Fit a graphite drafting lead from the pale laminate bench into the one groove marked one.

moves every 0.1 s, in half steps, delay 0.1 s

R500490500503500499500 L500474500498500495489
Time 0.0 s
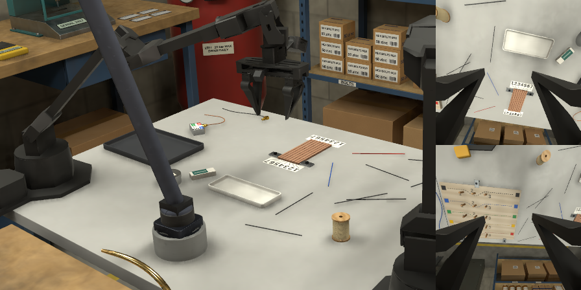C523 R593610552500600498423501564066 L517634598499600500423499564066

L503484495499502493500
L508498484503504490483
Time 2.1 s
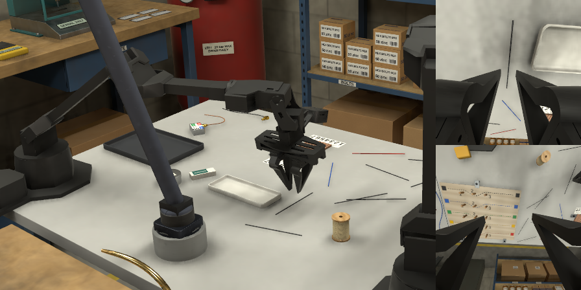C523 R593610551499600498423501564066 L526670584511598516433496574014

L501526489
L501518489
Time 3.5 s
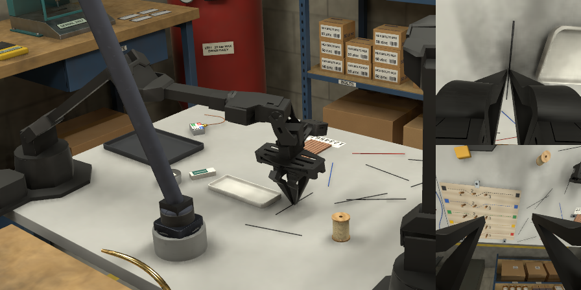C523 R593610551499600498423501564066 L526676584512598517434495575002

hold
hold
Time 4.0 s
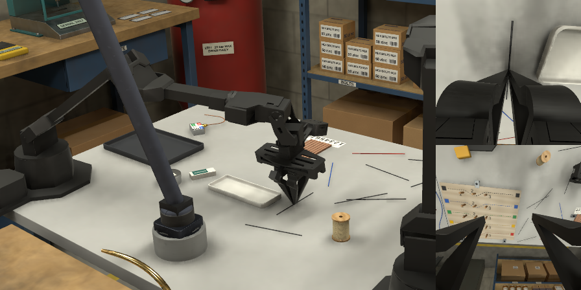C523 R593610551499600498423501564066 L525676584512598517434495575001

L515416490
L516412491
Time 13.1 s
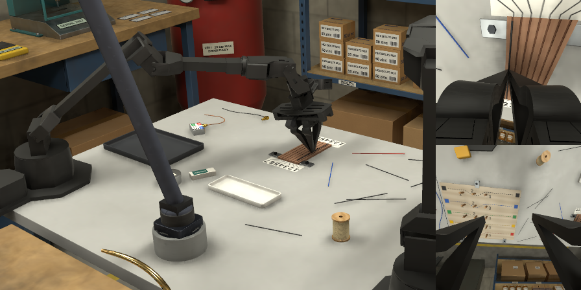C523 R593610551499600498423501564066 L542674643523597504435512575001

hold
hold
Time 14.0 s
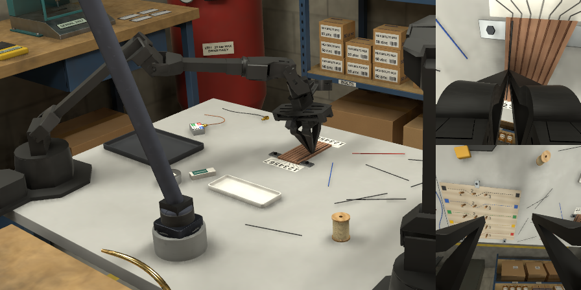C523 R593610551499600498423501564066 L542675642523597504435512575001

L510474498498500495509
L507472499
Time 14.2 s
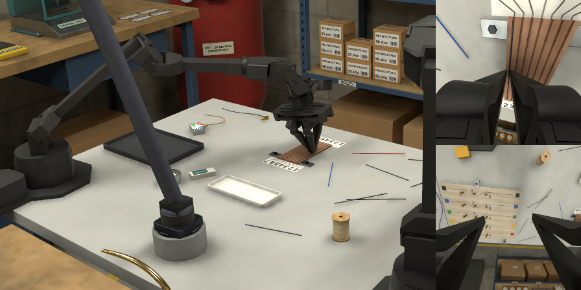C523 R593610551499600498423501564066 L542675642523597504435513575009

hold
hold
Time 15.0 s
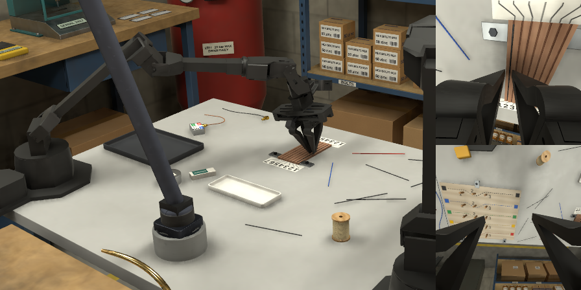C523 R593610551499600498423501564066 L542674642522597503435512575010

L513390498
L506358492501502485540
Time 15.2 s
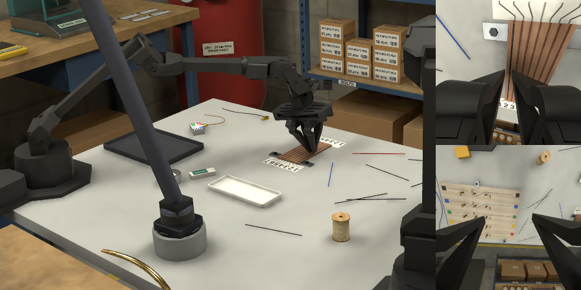C523 R593610551499600498423501564066 L542674642522598504435512575010

L487340482500502487540
L468344471501502489540
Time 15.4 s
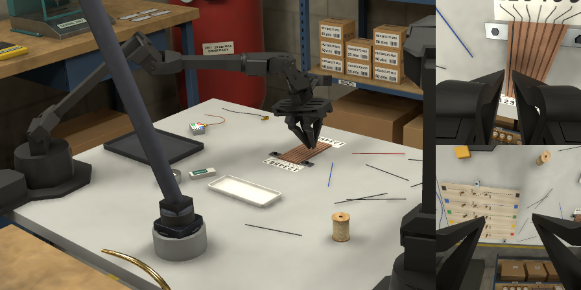C523 R593610551499600498423501564066 L541668642522597504435512575019

L460368465500502491540
L462400464500502491533
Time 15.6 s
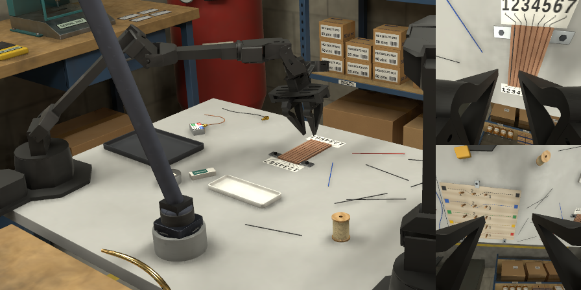C523 R593610551499600498423501564066 L538659641523597504435513575037

L476426473
hold
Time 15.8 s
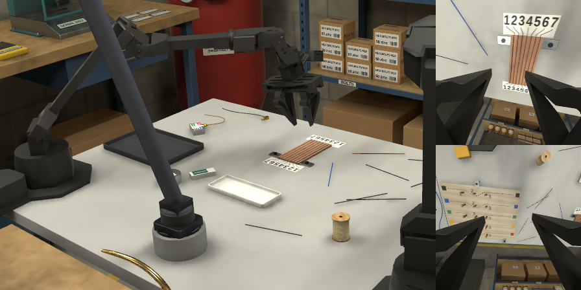C523 R593610551499600498423501564066 L535654638523597504435513575055

hold
hold
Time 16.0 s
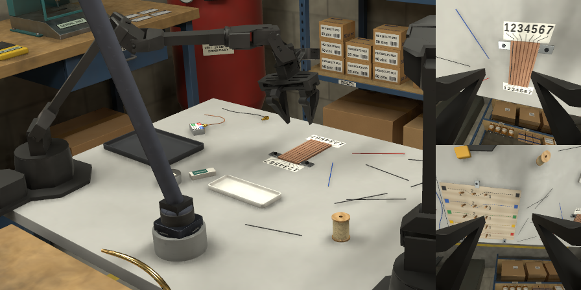C523 R593610551499600498423501564066 L534654637523597503435513575066

hold
hold
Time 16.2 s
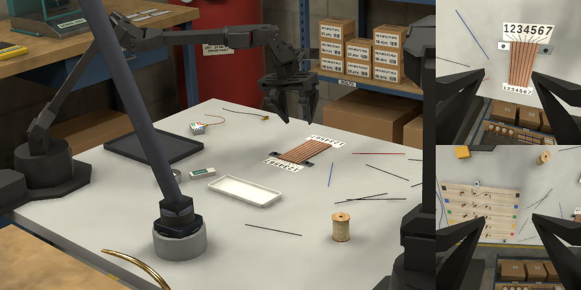C523 R593610551499600498423501564066 L534654637523597503435512575066

hold
hold
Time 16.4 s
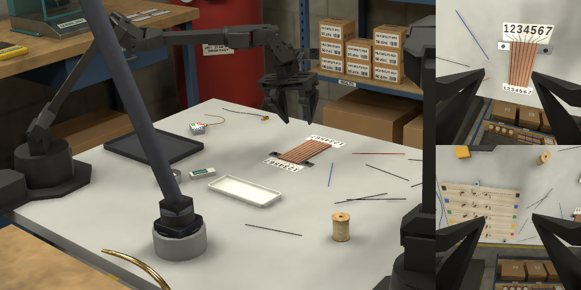C523 R593610551499600498423501564066 L534654637523597503435512575066

hold
hold
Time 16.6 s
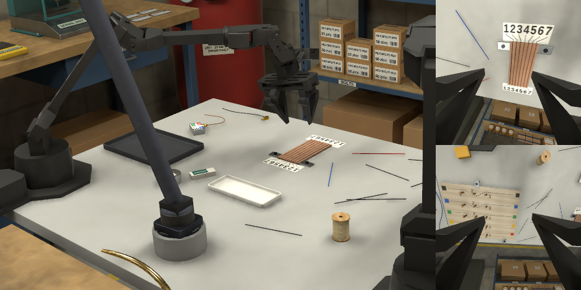C523 R593610551499600498423501564066 L534654637523597503435512575066

hold
hold
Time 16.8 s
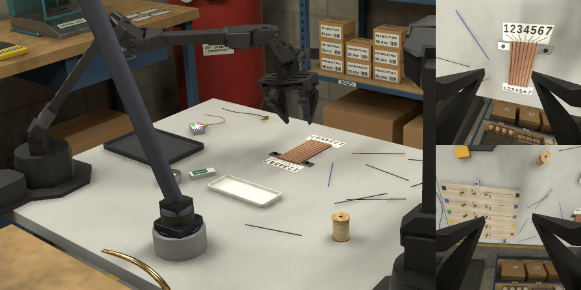C523 R593610551499600498423501564066 L534654637523597503435512575066

done
